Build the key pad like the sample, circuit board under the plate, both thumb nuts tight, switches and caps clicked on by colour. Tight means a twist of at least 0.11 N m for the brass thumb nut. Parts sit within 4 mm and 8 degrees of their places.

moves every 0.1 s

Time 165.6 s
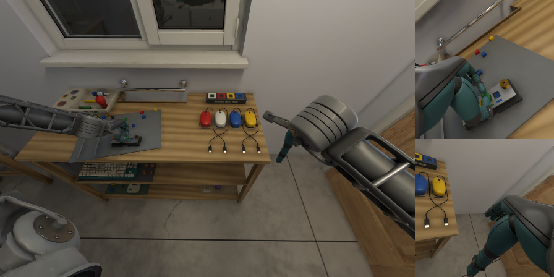C552 R560597316501600500565500576096t515488623i521606624m504606625r487607622e589561218 L402645363501600500500500400004t518467607i519443608m507455563r490457556e376527288

L499500500499500501500
hold
hold
hold
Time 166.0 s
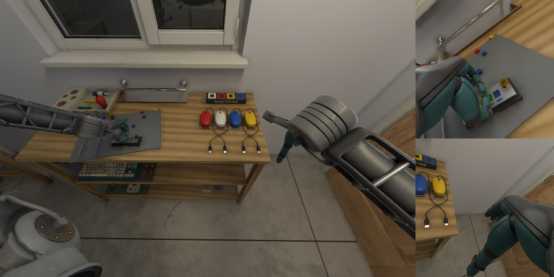C552 R560597316501600500565500576096t515488623i521606624m504606625r487607622e589561218 L402646363500600500501500400004t518467607i519443608m507455563r490457556e377526289

L500501501
L500502502499501499500
L500503502
L499502502498502500500
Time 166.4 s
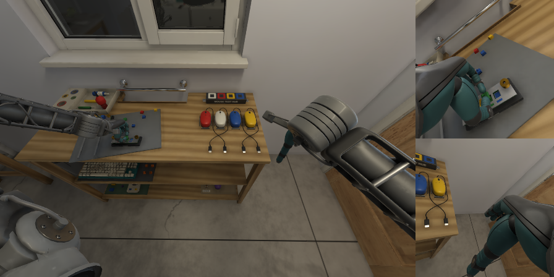C552 R560597316501600500565499576096t515488623i521606624m504606625r487607622e589561218 L401646363501600499500499400004t518467607i519443608m507455563r490457556e377526290

L500503501
L500503501
L500504500
L500504500
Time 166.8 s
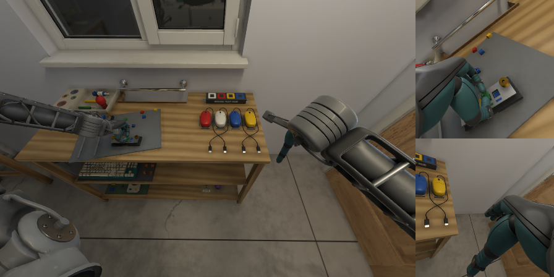C552 R560597316501600500565500576096t515488623i521606624m504606625r487607622e589561218 L401648364501600497499497400004t518467607i519443608m507455563r490457556e378527291

L500505500
L500505500
hold
hold
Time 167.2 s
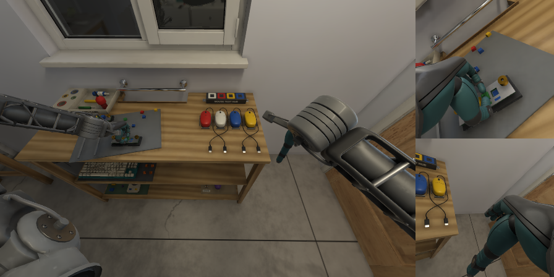C552 R560597316501600500565500576096t515488623i521606624m504606625r487607622e589561218 L401649364500600497499497400004t518467607i519443608m507455563r490457556e377528291

hold
hold
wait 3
Lt500494496i501505498
Lt500492495i501507497
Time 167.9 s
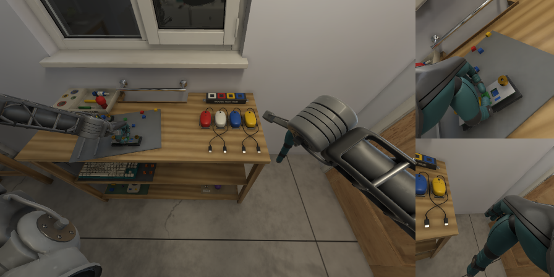C552 R560597316501600500565500576096t515488623i521606624m504606625r487607622e589561218 L401649364500600497499497400004t518467607i519443608m507455563r490457556e377528291

L500503499t501488493i502511494m500500501
L500506498t500486492i502513493
L501509497
L501510497t500486492m500500499
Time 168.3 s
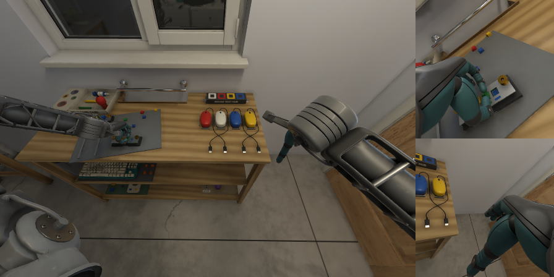C553 R565599314501600500565500576096t515488623i521606624m504606625r487607622e593563216 L406651360500600498499498400003t519467607i521443608m507455564r490457556e381531288

Lt500487493i500513492
L502510497
hold
hold
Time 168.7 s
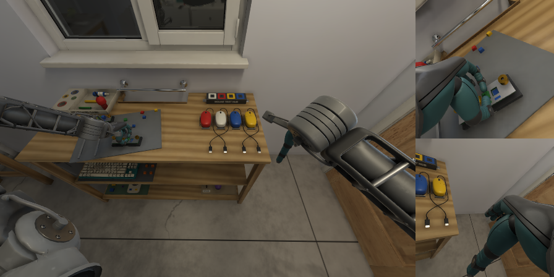C553 R565600314501600500565500576096t515488623i521606624m504606625r487607622e593563215 L406652360500600498500498400004t519467606i522442608m507455563r490457556e381531288

L501504498t500488494
L500498500t500494498i499506497
L500491500t500501500i500499500
L500484503t500503501i500497500
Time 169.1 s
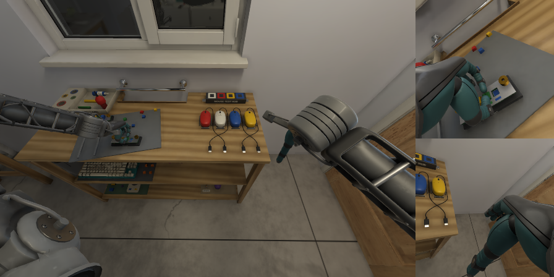C552 R560597316501600500565500576096t515488623i521606624m504606625r487607622e588561218 L401647363501600497499497400003t519467606i521443608m507455563r490457556e377528291

L498481514501498500500t500507501i501493500m500500501
L497484527501495500500t499506500i498491500m500501505r500502505
L497490539501494500500m500502507r500501505
L497497544501493500500m500501507r500501505
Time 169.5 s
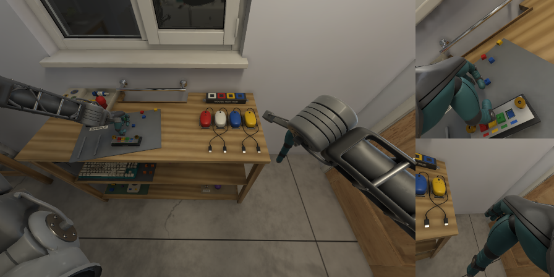C552 R560597316501600500565499576096t515488623i521606624m504606625r487607622e589561218 L400642373501600498504498400013t518473607i520434608m507457567r490459560e385523295

L497504543501493500500t499501500i498499500m500500506r500501505
L497508537501494500500t499500500i498500500r500501504
L497512523501495501500m500500503r500500503
L499514509
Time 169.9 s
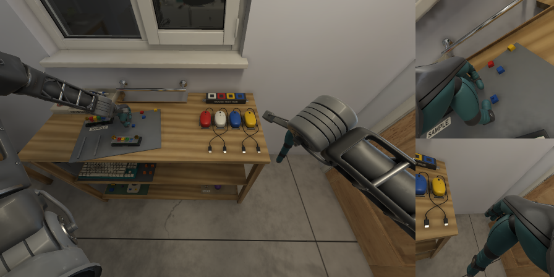C552 R560597316501600500565499576096t515488623i521606624m504606625r487607622e588561218 L399646387500600499513499401014t517473606i518433608m507457574r490460565e394527306

L500511501501498500500
hold
hold
hold
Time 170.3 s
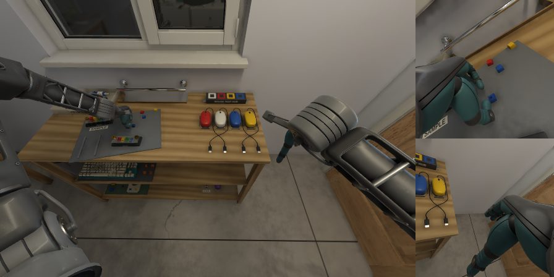C552 R560597316501600500565499576096t515488623i521606624m504606625r487607622e589561218 L399647388501600500514500401013t517473606i518433608m507457574r490459566e391530307

hold
L501504501e501503503
L503508503e500507505
L503512503e497511505
L502513501e494513504
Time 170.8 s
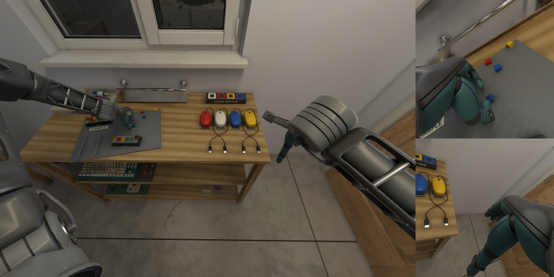C553 R565599313501600500565499576096t515488623i521606624m504606625r487607622e593563216 L404652385501600500514500401013t517473606i518433608m507457574r490459566e395535305

L500512500e493511502
L500509500e494509502
Le497505501
hold
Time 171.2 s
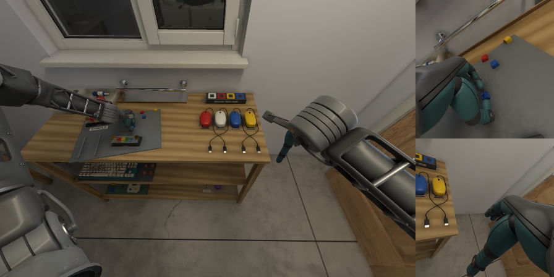C553 R565599313501600500565499576096t515488623i521606624m504606625r487607622e593563216 L404656385501600500514500401013t517473606i518433608m507457574r490459566e393538306

L500500500
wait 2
Lt500495500i500505500
hold
Li500505500
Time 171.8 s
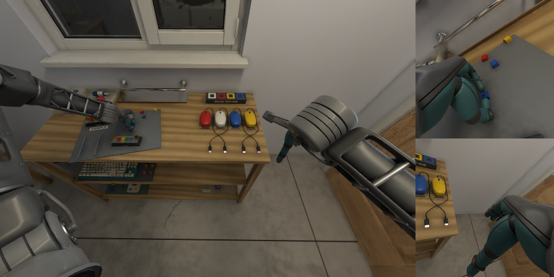C552 R560597316501600500565500576096t515488623i521606624m504606625r487607622e589561218 L400654388501600500514500401008t517470607i518436608m507457574r490459566e389536309

Li500505500
Lt500499500i501505500
Lt500498500i501505500
Lt500497500i501505500
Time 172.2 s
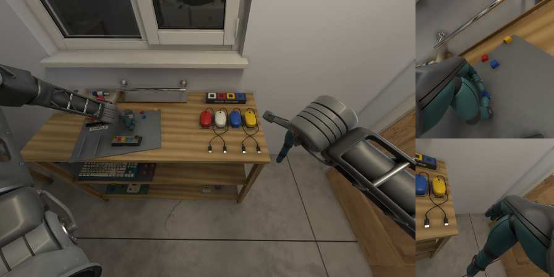C552 R560597316501600500565500576096t515488623i521606624m504606625r487607622e589561218 L400654388501600500514500401004t517468607i519442608m507457574r490459566e389536309

Lt500500499i500501499
Lt501497498i501503497m500500498r500500499
Lt501496497i501504497m500500497r500500497
Lm500500497
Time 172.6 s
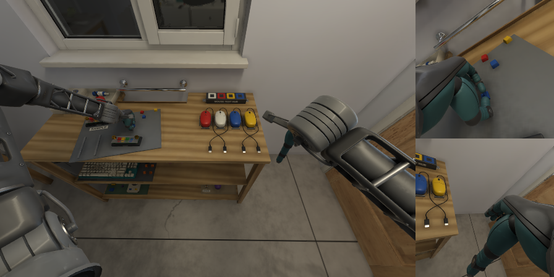C552 R560597316501600500565500576096t515488623i521606624m504606625r487607622e589561218 L400654388501600500514500401003t518467606i519442608m507457573r490459564e389536309

Lt500496498i500506498m500500497r500500497
Li500506497m500500497r500500497
Lm500500497
Lm500500497r500500497
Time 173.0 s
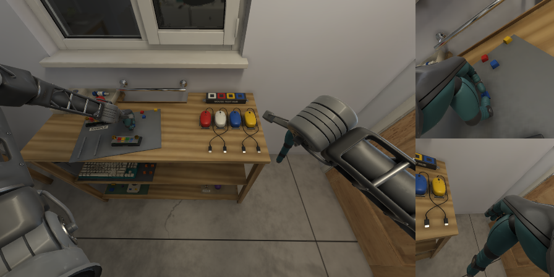C552 R560597316501600500565500576096t515488623i521606624m504606625r487607622e589561218 L400654388501600500514500401003t518467607i518442609m507457569r490459561e389536309

L500499500
L500492500m500500497r500499497
L501484499500501501500
L503476491500502500500
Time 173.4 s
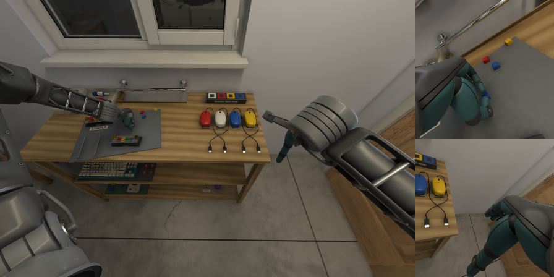C552 R560597316501600500565500576096t515488623i521606624m504606625r487607622e589561218 L400652388500600500514500401003t518467607i518442608m507457566r490459558e390533308

L505474480500504500500m500499498r500499499
L508481466500506500500
L510492457500506500500
L512500454500506500500
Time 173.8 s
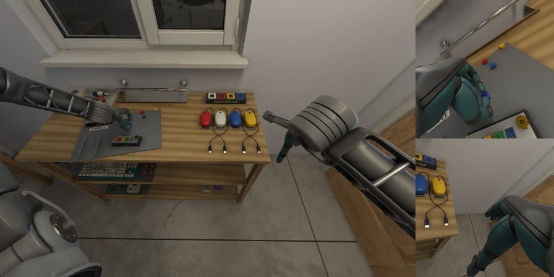C552 R560597316501600500565500576096t515488623i521606624m504606625r487607622e589561218 L403643379500600500508500400004t518467607i518442608m507456563r490458556e385526298

L511502457500505500500e481496476
L508505469499504500500e488499485
L504507482499503500500e492503493
L502506492e495504498
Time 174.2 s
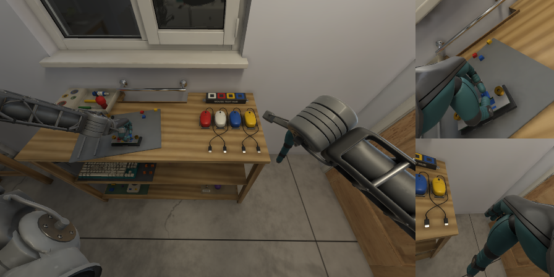C552 R560597316501600500565500576096t515488623i521606624m504606625r487607622e589561218 L406645364500600500501500400004t518467607i518442608m507456563r490458556e379526291

hold
hold
hold
L499501501
L499502501499502499500
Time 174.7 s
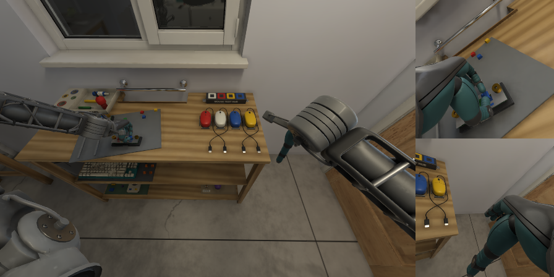C553 R565599313501600500565500576096t515488623i521606624m504606625r487607622e593563216 L411648360500600500501500400004t518467607i518442608m507456563r490458556e383528288

L499503501499503499500
L500504501499503499500
L500504501
L500504501499501500500
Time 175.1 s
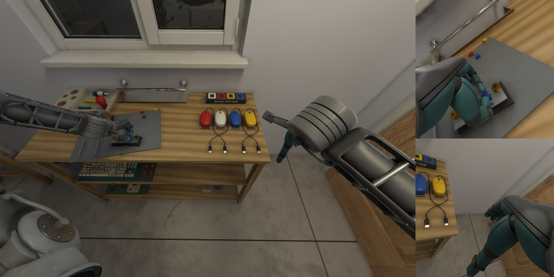C553 R565599313501600500565500576096t515488623i521606624m504606625r487607622e593563216 L411649360501600499497499400004t518467607i518442608m507456563r490458556e382529288

L500504500500501500500
L500504500
L500504500
L500504500
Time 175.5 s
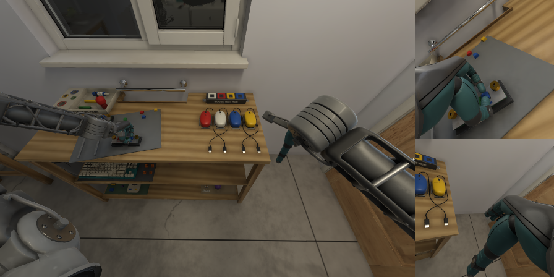C553 R565599313501600500565500576096t515488623i521606624m504606625r487607622e593563216 L410651360501600499496499400004t518467607i518442608m507456563r490458556e382531289

hold
L500502500
L500500500
hold
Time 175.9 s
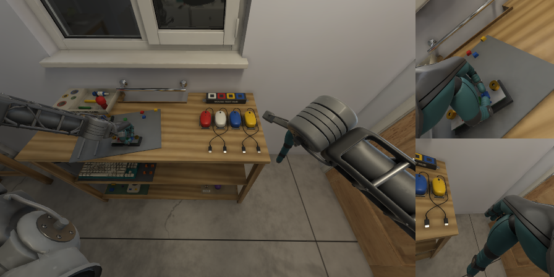C553 R565599313501600500565500576096t515488623i521606624m504606625r487607622e593563216 L410651360501600499497499400004t518467607i518442608m507456563r490458556e381531289

hold
hold
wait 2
L500503499t499495497i501507496m500499500
L500506498t499490495i502511494
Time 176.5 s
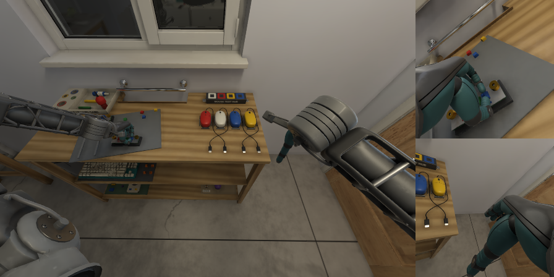C553 R565599313501600500565500576096t515488623i521606624m504606625r487607622e593563216 L410651360501600499497499400004t518467607i518442608m507455563r490458556e381531289

L500509497t500487493i503514492
L500511496
L500510496t501487493
L500510496r499499499
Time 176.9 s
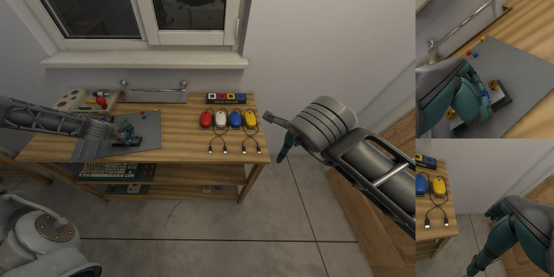C553 R565600314501600500565499576096t515488623i521606624m504606625r487607622e593563215 L411652360501600500496500400004t518467606i518441608m507455563r490458556e380533288

L500510496
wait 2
L500505498t500493497i501508497
L500500500t500500501i500501500
L500492501t500503501i500498500
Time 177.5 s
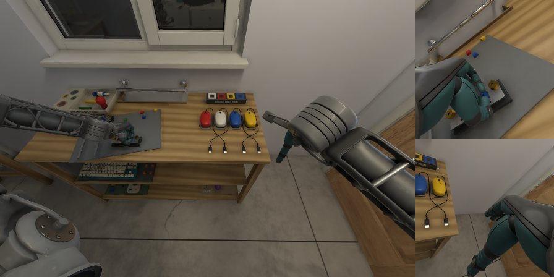C553 R565599313501600500565499576096t515488623i521606624m504606625r487607622e593563215 L411652360501600499497499400004t518467606i518441608m507455563r489457555e381532289

L500484504t500505500i500496500
L499481519t500507500i499490500m500501503r500501503
L497485536500501500500i499492500m500501506r501502506
L497492548500502500500m500502507r501503506
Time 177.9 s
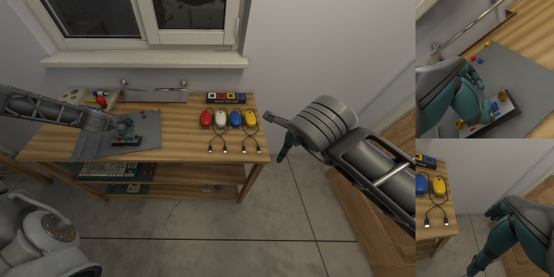C552 R560597316501600500565499576096t515488623i521606624m504606625r487607622e589561218 L406644370501600499496499400015t518474606i517433608m507456566r490458559e383525295

L497496553m500500506r500502506
L497499554501502501500m500500505r500501505
L496499554t499500500
L496500554501502501500
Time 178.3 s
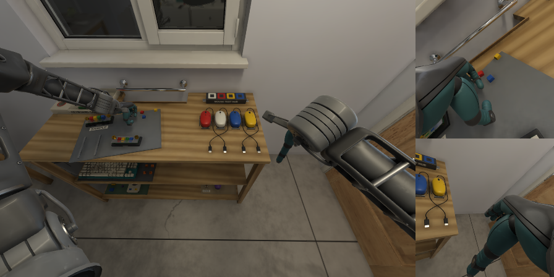C553 R565599313501600500565499576096t515488623i521606624m504606625r487607622e593563216 L409645388501600499493499400016t518475607i517431608m507456574r490460565e402529305

L496501554
L497505550501501500500
L497510544501501500500
L497516527
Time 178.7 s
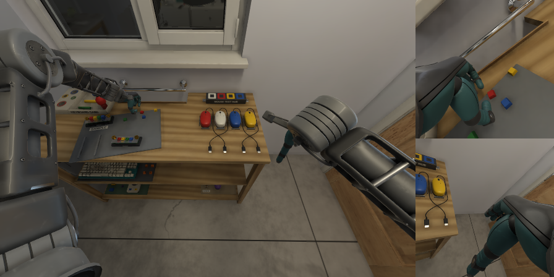C553 R565599313501600500565499576096t515488623i521606624m504606625r487607622e593563216 L409646408501600499491499400016t517475607i517431608m507456574r490460566e417540318

L498518511501501501500
L498513501
hold
L499501500
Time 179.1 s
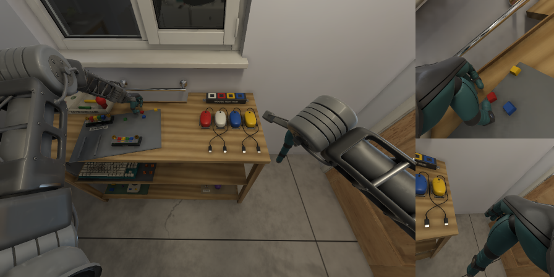C553 R565599313501600500565500576096t515488623i521606624m504606625r487607622e593563216 L408651411500600500490500401016t517475607i517431608m507456574r490460566e416546320

hold
hold
hold
L500499500500494500500
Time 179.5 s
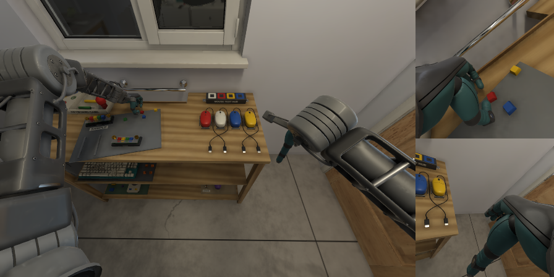C553 R565599313501600500565500576096t515488623i521606624m504606625r487607622e593563216 L408652411500600500490500400016t517475607i517431608m507456574r490460566e416546320

L500499500500488500500
L500499500500479500500
L500499500500474500500
L501499500500477500500
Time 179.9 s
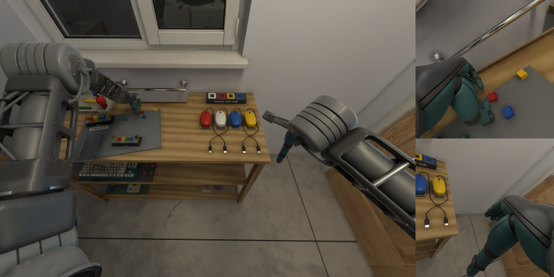C553 R565599313501600500565500576096t515488623i521606624m504606625r487607622e593563216 L408651411500600500515500401016t517475607i517431608m507456574r490460566e428544322

L501499500500483501500e535504504
L499500500500487501500e521504502
L499500500500488500500e511502501
L500500500500491499500
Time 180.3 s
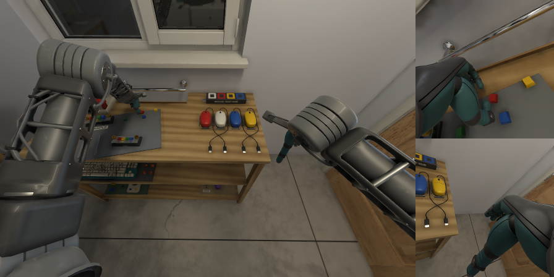C553 R565599313501600500565500576096t515488623i521606624m504606625r487607622e593563216 L408651411500600500533500406016t517475607i517431608m507456574r490460566e438545323

L500500500
hold
Le498500500
hold
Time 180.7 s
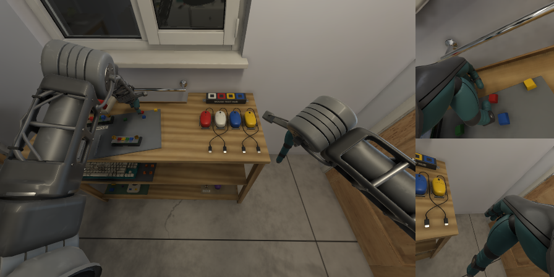C553 R565600313501600500565500576096t515488623i521606624m504606625r487607622e593563216 L408651411501600500539500408016t517475607i517431608m507456574r490460566e439546323

L500500500
hold
L500501500500505500500
L502502500500511500500
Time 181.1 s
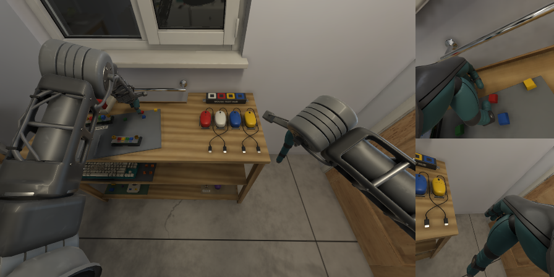C553 R565599313501600500565499576096t515488623i521606624m504606625r487607622e593563216 L408651411501600500537500407016t517475607i517431608m507456574r490460566e437545323

L502503500500516500500
L503503501500519500500
L503503501500520500500
L503502501501520500500
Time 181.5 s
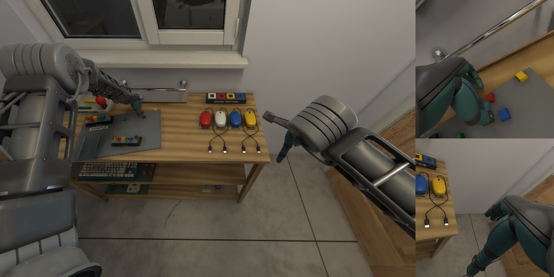C553 R565599313501600500565500576096t515488623i521606624m504606625r487607622e593563216 L409652411500600500513500401016t517475607i517431608m507456574r490460566e422544321

L503502501501519500500
L503503501500517500500
L502502500500512500500
hold
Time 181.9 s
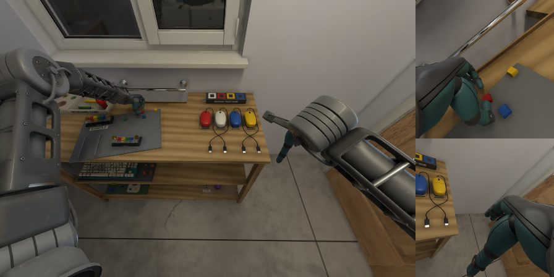C553 R565599313501600500565500576096t515488623i521606624m504606625r487607622e593563216 L410653412499600500490500400016t517475607i517431608m507456574r490460566e410548319

hold
hold
L500505501
L500510501499499499500
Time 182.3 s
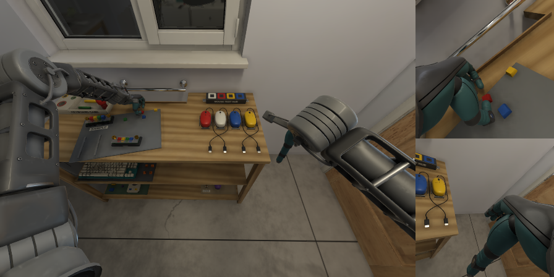C553 R565599313501600500565500576096t515488623i521606624m504606625r487607622e593563216 L410653412500600501489501401016t517475607i517431608m507456574r490460566e409548319

L499512500
L500509500
L500505500
hold
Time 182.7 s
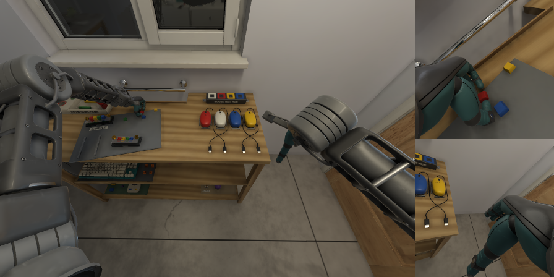C553 R565599313501600500565500576096t515488623i521606624m504606625r487607622e593563216 L410657412501600500490500401016t517475607i517431608m507456574r490460566e409551320

hold
Lt501495500i501505500
hold
Li500505500
Lt500498500i500505500
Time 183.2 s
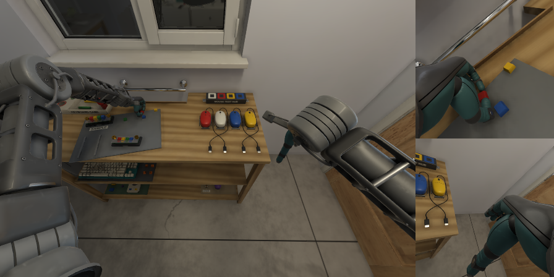C553 R565599313501600500565500576096t515488623i521606624m504606625r487607622e593563216 L410657412501600500490500400008t518470607i518437608m507456574r490460566e409551320

Li500505500
Lt500498500i501505500
Lt500497500i501505500
Lt500500499i500501499
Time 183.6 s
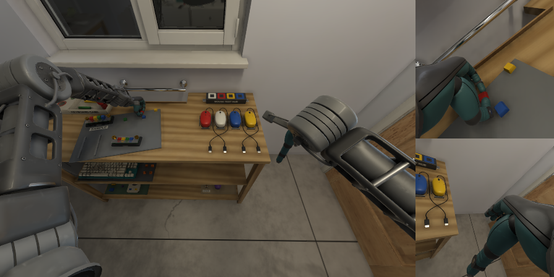C553 R565599313501600500565500576096t515488623i521606624m504606625r487607622e593563216 L410657412501600500490500400005t518469607i518441609m507456574r490460566e409551320

Lt500498498i500503498m500500499r500500499
Lt501496497i501504497m500500497r500500497
L500499500t500496498
L500490500t500495498i501506497m500500497r500500497
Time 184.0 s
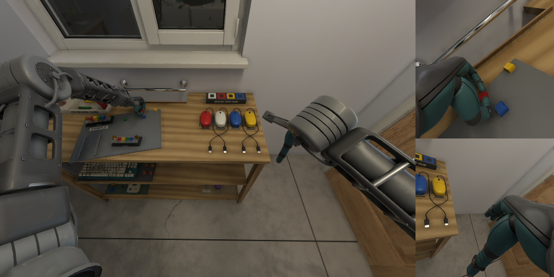C553 R565599313501600500565500576096t515488623i521606624m504606625r487607622e593563216 L410657412501600500490500400005t518468607i519440608m507456571r490460563e409551320

L500480499m500500497r500500497
L498468492500499500500m500500497
L495464481500498500500m500500497r500500497
L491473464500497500500
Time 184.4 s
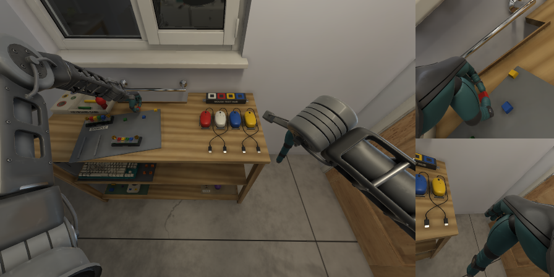C553 R565599313501600500565499576096t515488623i521606624m504606625r487607622e593563216 L409645407501600500492500400005t518468607i518441608m507456567r490460559e409541316

L488489451499496500500m500500497r500499497
L487499443499496500500
L487500443499497500500m500500497
L487500443499497500500m500499498r500499499
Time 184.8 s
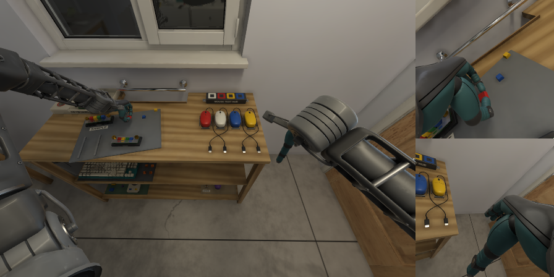C553 R565599313501600500565500576096t515488623i521606624m504606625r487607622e593563216 L404643385501600500497500400005t518468607i518441608m507456564r490459557e400529303

L486500444499497501500
L487501445499497500500
L488502449499498500500r500499499
L491506463500498500500e483496478
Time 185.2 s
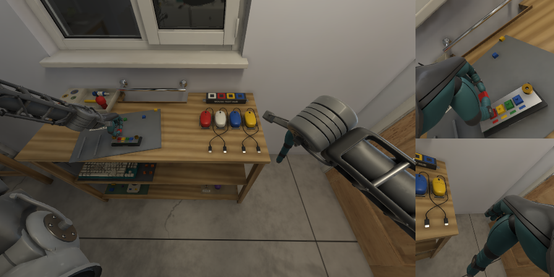C553 R565599313501600500565500576096t515488623i521606624m504606625r487607622e593563216 L398644364500600500501500400005t518468607i518441608m507455563r490458556e389523289

L495509478e490501490
L498508491e496503499
L500504497499500500500e499502501
hold
